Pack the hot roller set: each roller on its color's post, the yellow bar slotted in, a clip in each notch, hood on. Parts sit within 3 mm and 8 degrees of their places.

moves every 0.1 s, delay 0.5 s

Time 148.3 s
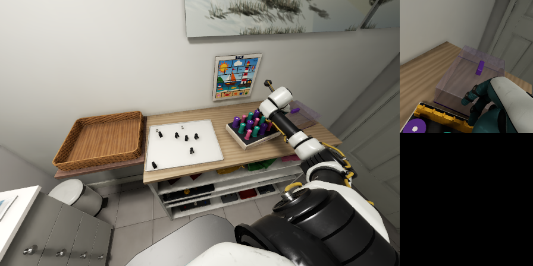C548 R598630409489593535592496539052t515502626i519595627m505543594r490541566l479540559e589598301 E471546

R488493497t499516501
R474493496499499500500t500515501i500487501
R458495494498498499500t500512500i500490500
R446499493497496499500t500513500i500489500
R439501492496494498500t500514500i500490500
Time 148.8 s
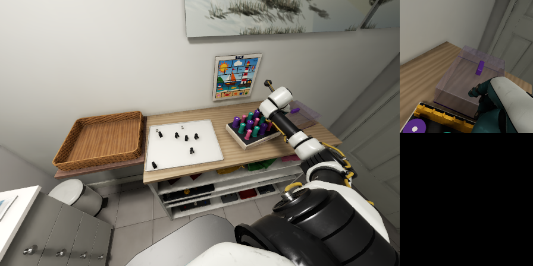C548 R598630409489593535592496539071t515488623i516604624m506544575r490541566l479540559e589598301 E471546

R438502493495493498500t500512500i500490500
R438503492495493498500t500510500i500488500
R439503493495494498500t500508500i500488500
R439504492495494498500t500508500i500494500
R438504492495493498500t500502500i500494500
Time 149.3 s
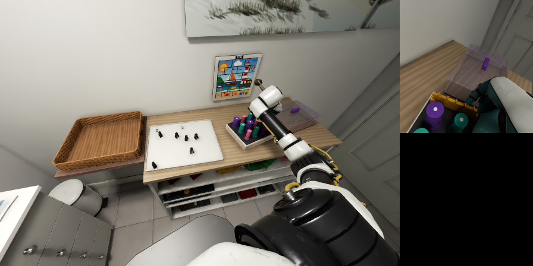C548 R581628406489594532590496543038t515511624i515583626m506544574r490541566l479540559e578608303 E471546

R439504492495493498500t500503500
R440503492495493498500t500502499i500494499
R439503492495494497500t501509498i501490497m500500498r500500498l500500499
R439504492495494497500t500502500i500500499m500499500r500499500l500499500
R438504491495493497500m500500501
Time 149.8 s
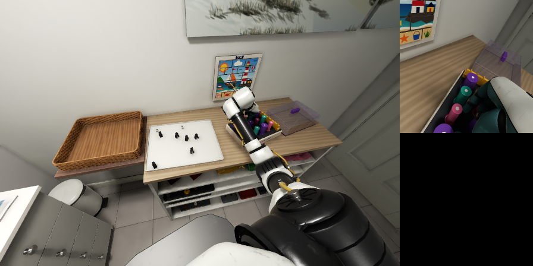C548 R551631402490597523585497553017t515525624i515569626m506544574r490541566l479540559e550620307 E471546

R439503491496493497500i499505501m500500501
R439503491496493497500
R439503492496493498500t500499500
R439504492496493498500
R440504492496494497500
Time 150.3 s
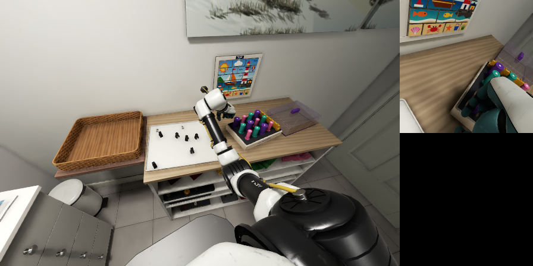C548 R522634399492599513578498562008t515530624i516562624m506543574r490540566l479539559e522621306 E471546

R440504492496494497500
R439506491497494497500
R442510491498496498500
R453513492499497499500
R469514495
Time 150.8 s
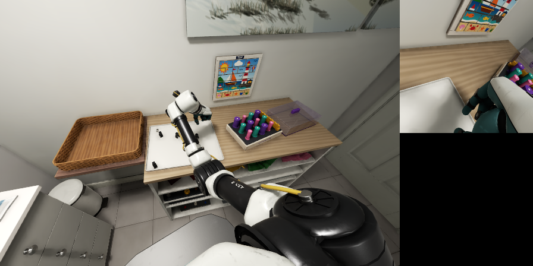C548 R492636395496600505570499571012t515528624i515565625m506544574r490540566l479539559e500615303 E471546

R485512497
hold
R500500499500500500500
hold
hold
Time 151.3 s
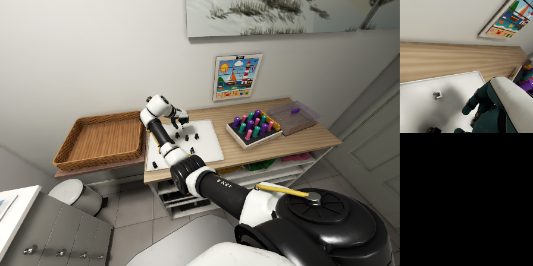C548 R466641391500600500565500576012t515528624i515565625m506544574r490540566l479539559e487606302 E471546

hold
hold
hold
hold
hold
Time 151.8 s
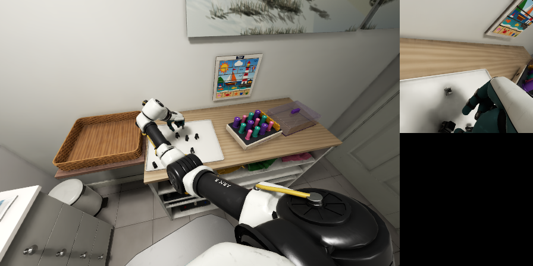C548 R463644391500600500565500576012t515528624i515565625m506544574r490540566l479539559e486606302 E471546

R500504499
R500510499
R500519498
R500523498
R500521498
R500514499
R499506499
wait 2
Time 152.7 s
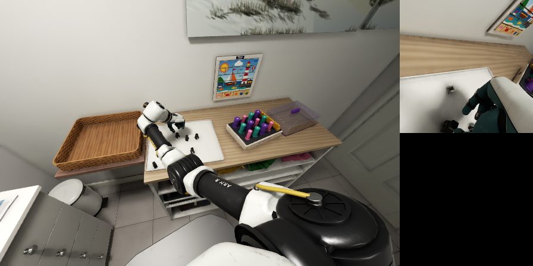C548 R464650391500600500565500576012t515528624i515565625m506544574r490540566l479539559e487607302 E471546

hold
hold
hold
Rt500505500i500497500
hold
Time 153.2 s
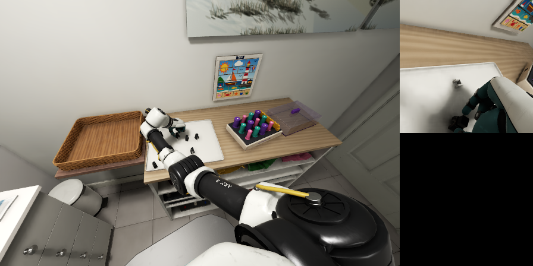C548 R464655391500600500565500576012t515528624i515565625m506544574r490540566l479539559e487607302 E471546

Rt500505500i500497500
Rt500504500i500497500
Rt500504500i500497500
Rt500504500i500497500
Rt500504500i500496500
Rt500503499i500497499
Rt501507497i501493497m500500498r500501498l500501499
Rt501512496i502489496m500500497r500500497l501500497
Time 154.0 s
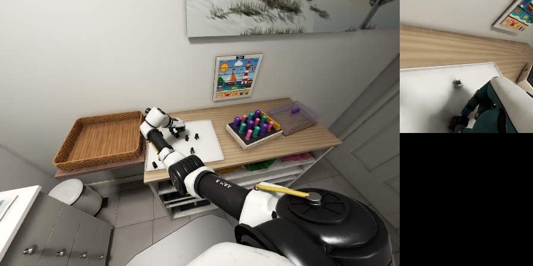C548 R463655391500600500565500576003t515534624i515561625m506543574r490540566l479539559e487607302 E471546

R500494498t501512496m500500497
R500486498m500500497r500500497l501501497
R504472499m500500497r500500497l501500497
R512458500500501500500m500500497r500500497
R525453502500502500500m500500497r500500497l500500498
R539457503500504500500
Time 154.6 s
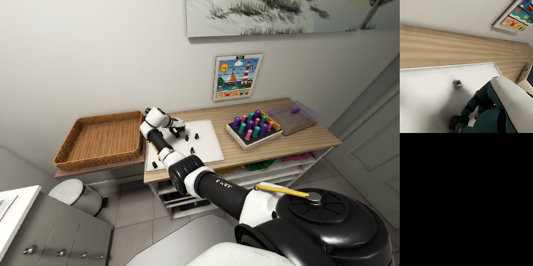C548 R463655391500600500565500576001t515536624i516560625m506544572r490540564l479539557e487607301 E471546

R550469504500505500500m500500497r500501497l500501498
R557479505500505500500
R559487505500505499500
R560489505500505499500m500500497r499501499l500501499
R560491505500506500500
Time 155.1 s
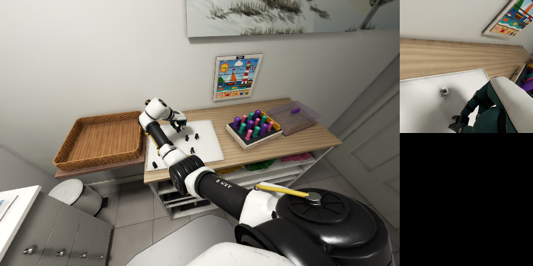C548 R472637392500600500566500575001t515536624i516560625m506544568r491540560l479540553e490609303 E471546

R561491506500506500500
R561491505500506499500m500501499r500501499l500501499
R560490505500505499500
R559491505500505500500
R560490505500506500500i502489496r500502499
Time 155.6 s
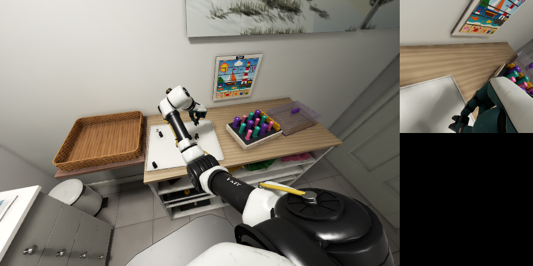C548 R498631395500600500572500569001t515536624i516560625m506544564r490541557l479541552e506615308 E471546

R561491505500506499500
R560490505500505499500
R559491505500505500500
R559491505500506500500
R561490505500506500500
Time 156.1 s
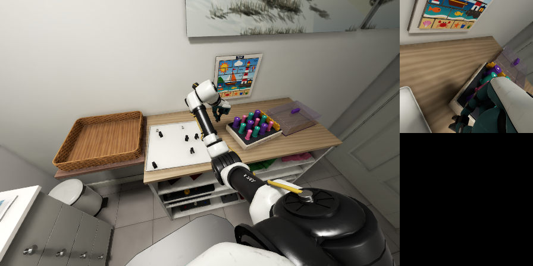C548 R528628398500600500578500562001t515536624i516560625m506545563r490542556l478542551e528616313 E471546

R561490505500505500500
R560490505501505500500
R560491505501506500500
R560492505500505499500
R559496505500505499500
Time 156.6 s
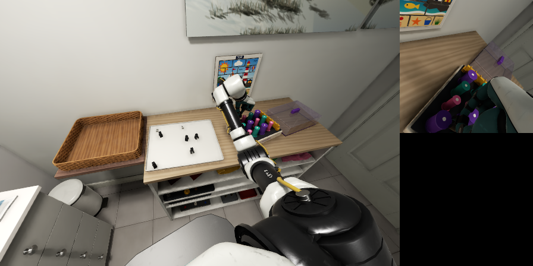C548 R558624401500600500584500554001t515536624i516559625m506545563r490543556l478542551e550610316 E471546

R556506505
R550520504501503500500t502511497i501490497
R535527502
R518526500
R505517499
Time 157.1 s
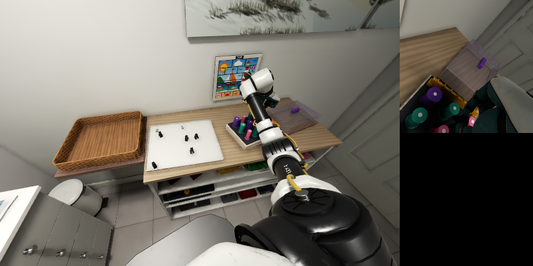C548 R587621405500600500588500547001t515536624i516559625m506545563r490543556l478542551e566600317 E471546

R499508498
hold
hold
hold
hold
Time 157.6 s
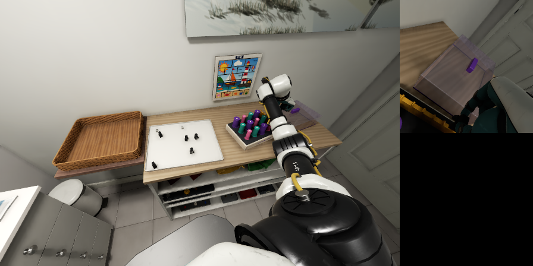C548 R606631407499600500590501544001t516537624i516560625m506545563r490543556l478542551e570598316 E471546

hold
hold
R498497498
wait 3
R500500498500500499500
R499502498
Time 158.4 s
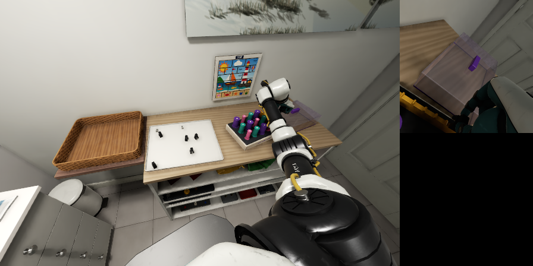C548 R606633407500600500590500544001t516537624i516560625m506545563r490543556l478542551e570599316 E471546

R499505498
R499506498
R499509498
R499512498
R500511498
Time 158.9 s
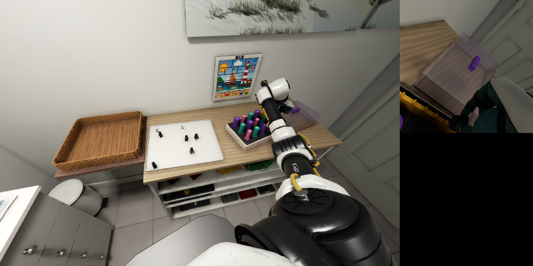C548 R606633407500600500590499544001t516537624i516560625m506545563r490543556l478542551e570599316 E471546

R500507498
R499504498501500499500
R499504498
R499502498
hold
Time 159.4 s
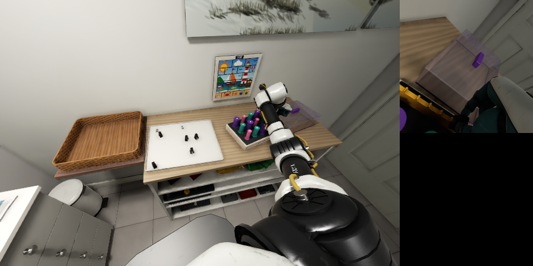C548 R605639407501600500590500544001t516537624i516560625m506545563r490543556l478542551e569601315 E471546

hold
hold
Rt501505498i501494498
Rt501500500i500500501
Rt500498500i500502500
